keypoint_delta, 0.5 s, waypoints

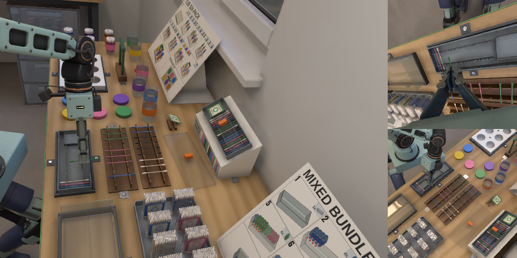R -182 644 615, 11 94 -31, -28 33 90, 0. Camera 701, 11 63 77, 98 -18 0

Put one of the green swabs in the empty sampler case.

R483515474497501501499498493
